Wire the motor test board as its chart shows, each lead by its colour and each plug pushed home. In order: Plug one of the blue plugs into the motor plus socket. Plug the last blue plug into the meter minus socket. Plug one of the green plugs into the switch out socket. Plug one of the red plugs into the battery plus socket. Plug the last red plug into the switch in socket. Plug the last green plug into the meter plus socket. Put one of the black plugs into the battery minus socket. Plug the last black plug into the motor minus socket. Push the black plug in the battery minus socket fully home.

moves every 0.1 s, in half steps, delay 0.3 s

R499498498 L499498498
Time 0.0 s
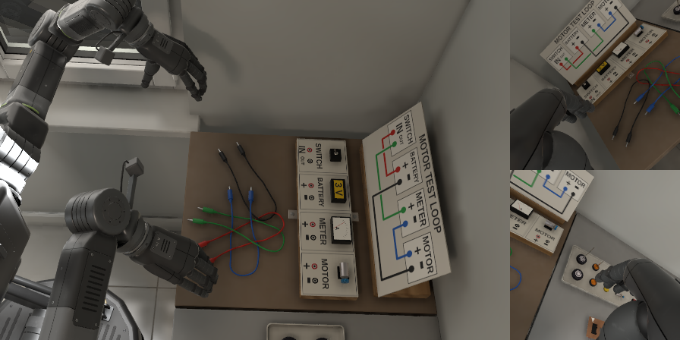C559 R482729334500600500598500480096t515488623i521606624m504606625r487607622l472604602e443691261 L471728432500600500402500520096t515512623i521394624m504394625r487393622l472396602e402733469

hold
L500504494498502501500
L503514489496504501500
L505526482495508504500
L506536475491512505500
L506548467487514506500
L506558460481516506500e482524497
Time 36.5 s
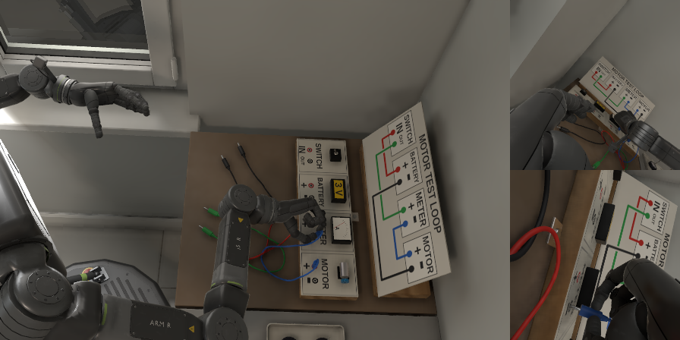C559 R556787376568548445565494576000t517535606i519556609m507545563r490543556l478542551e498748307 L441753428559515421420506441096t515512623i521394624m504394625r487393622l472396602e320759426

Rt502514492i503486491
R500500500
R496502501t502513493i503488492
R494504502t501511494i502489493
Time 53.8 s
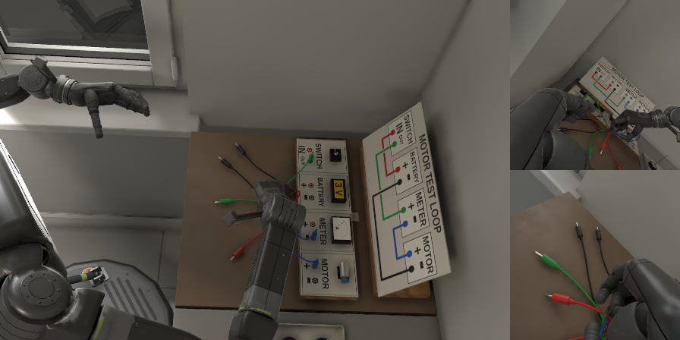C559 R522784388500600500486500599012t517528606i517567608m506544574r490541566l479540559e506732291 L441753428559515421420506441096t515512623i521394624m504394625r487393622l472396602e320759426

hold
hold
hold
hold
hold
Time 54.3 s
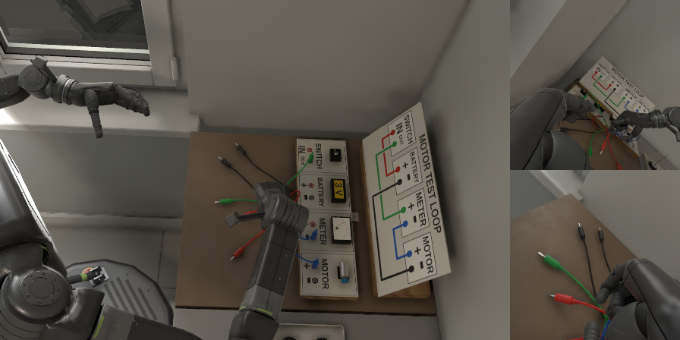C559 R522785388499600500485500599012t517528606i517567608m506544574r490541566l479540559e506732291 L441753428559515421420506441096t515512623i521394624m504394625r487393622l472396602e320759426

R501498502
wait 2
R500500500
hold
R496502501
R486510509500498500500
R475524519501498502500
R471540522499498503500
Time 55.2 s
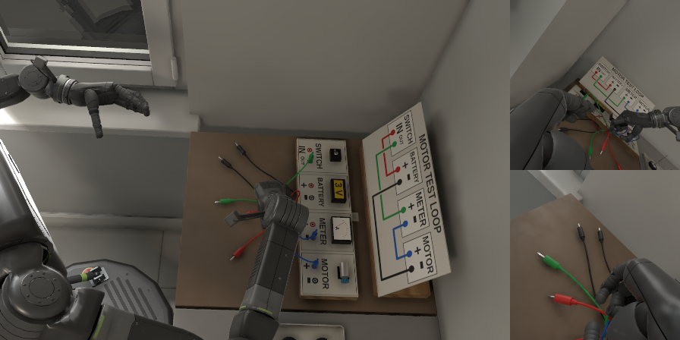C559 R522785388499600500485500599012t517528606i517567608m506544574r490541566l479540559e506732292 L441753428559515421420506441096t515512623i521394624m504394625r487393622l472396602e320759426

R475552519499498503500
R483548512
R493536504
R498524501
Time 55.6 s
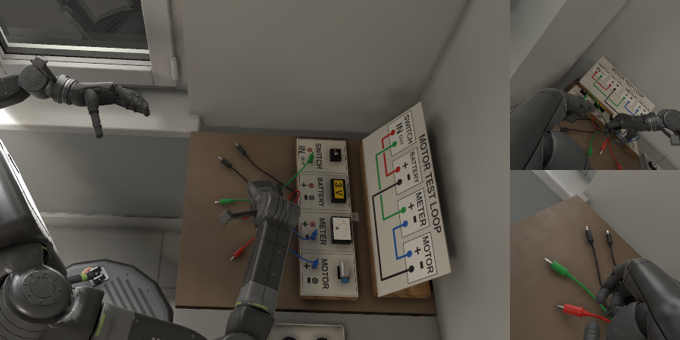C559 R517790392498600499484500599012t517528606i517567608m506544574r490541566l479540559e505735294 L441753428559515421420506441096t515512623i521394624m504394625r487393622l472396602e320759426

R500516500
hold
hold
hold
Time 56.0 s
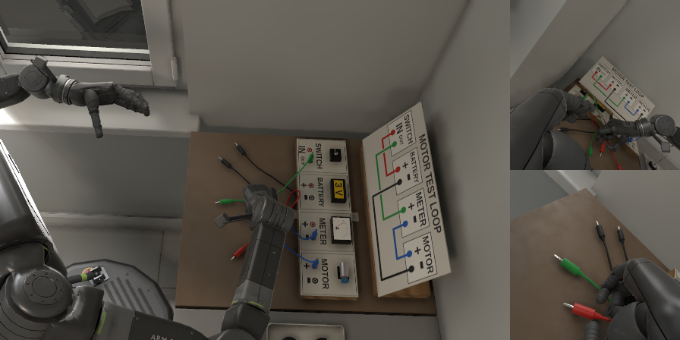C559 R516797393497600499484500599012t517528606i517567608m506544574r490541566l479540559e504739296 L441753428559515421420506441096t515512623i521394624m504394625r487393622l472396602e320759426

hold
hold
hold
hold
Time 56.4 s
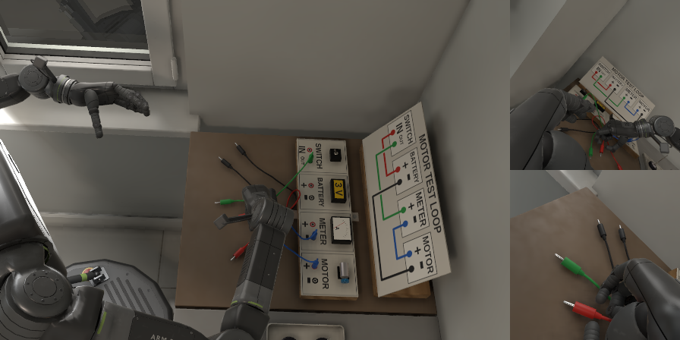C559 R516798393497600499484500599012t517528606i517567608m506544574r490541566l479540559e503739296 L441753428559515421420506441096t515512623i521394624m504394625r487393622l472396602e320759426

hold
hold
R500500500499500511500
R498500501497500522500
R498498501497500528500
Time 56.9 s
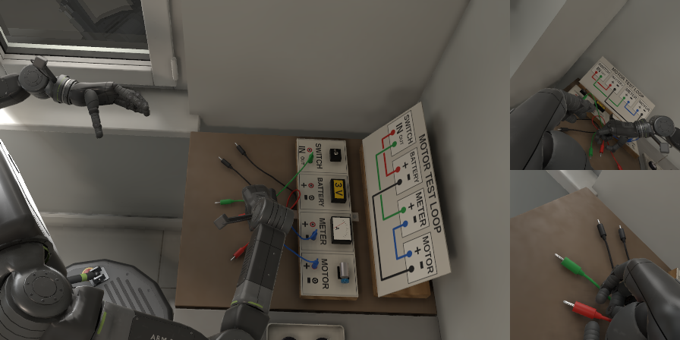C559 R516798393497600500484500599012t517528606i517567608m506544574r490541566l479540559e503739296 L441753428559515421420506441096t515512623i521394624m504394625r487393622l472396602e320759426

R496498501497500528500
R496498501497500528500
R496500501496500527500
R498500501497500516500l500499500
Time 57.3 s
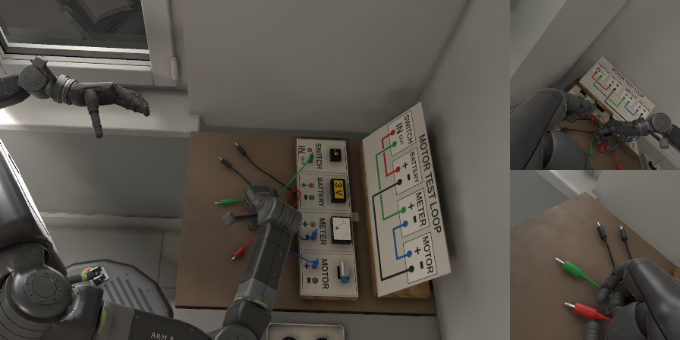C559 R515798393485599498484500599012t517528606i517567608m506544574r490541566l479540559e503740299 L441753428559515421420506441096t515512623i521394624m504394625r487393622l472396602e320759426

hold
hold
hold
hold
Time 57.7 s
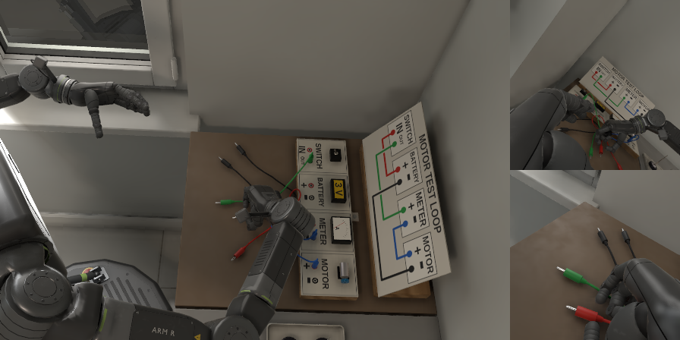C559 R513798393469595495484499599012t517528606i517567608m506544574r490541566l479539559e503741303 L441753428559515421420506441096t515512623i521394624m504394625r487393622l472396602e320759426

hold
R501500497
hold
hold
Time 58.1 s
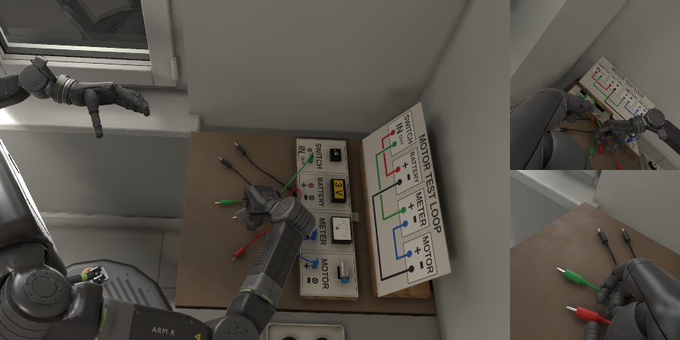C559 R513798393469595495484500599012t517528606i517567608m506544574r490541566l479539559e503741303 L441753428559515421420506441096t515512623i521394624m504394625r487393622l472396602e320759426

hold
Rt501505500i501495499
R502502499
Ri501495500
R500502500i500495500
Ri500495500
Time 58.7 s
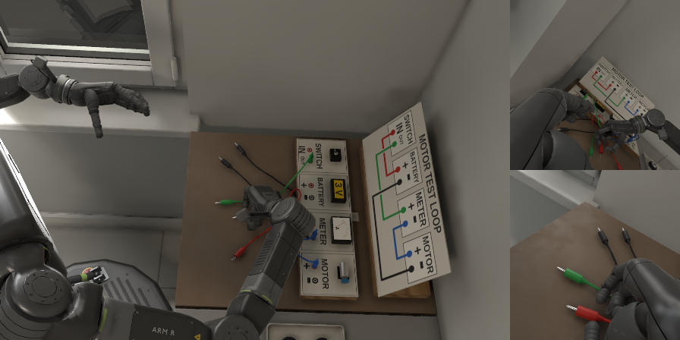C559 R513798393469595495484500599010t517529606i517565608m506544574r490541566l479539559e503741303 L441753428559515421420506441096t515512623i521394624m504394625r487393622l472396602e320759426

Rt500501500i501495500
Rt500503500i501495500
Rt500503500i501495500
Rt500503500i500495500
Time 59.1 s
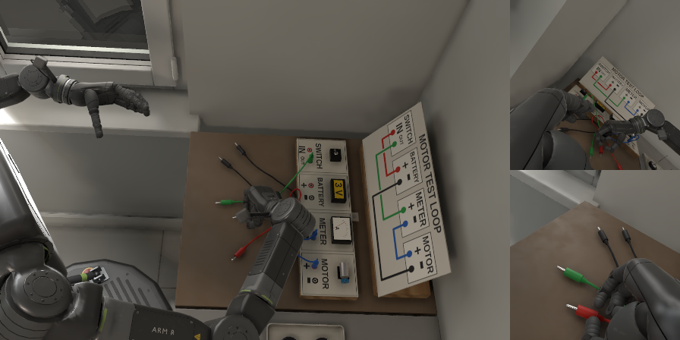C559 R514798393469595495484500599003t518533606i518559608m506544574r490541566l479539559e503741303 L441753428559515421420506441096t515512623i521394624m504394625r487393622l472396602e320759426

Rt500503500i500495499
Rt500503500i501495499
Rt500504500
Rt500504500
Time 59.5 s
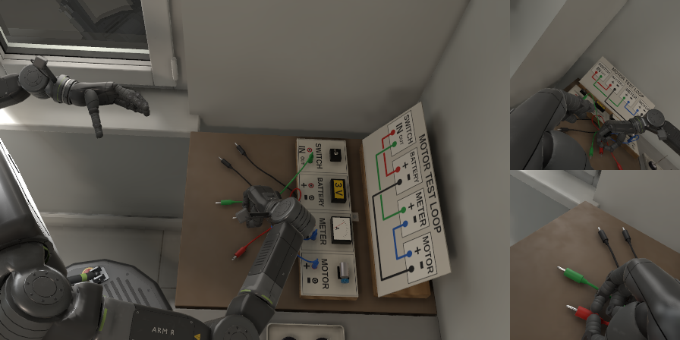C559 R514798393469595495484500599000t518536606i519553608m506544574r490541566l479539559e503741303 L441753428559515421420506441096t515512623i521394624m504394625r487393622l472396602e320759426

Rt500505500
R500500500499500503500t500500499i500499499
R500500500498500507500t500496499i499504499
R500500500497498511500t500492500i499511500
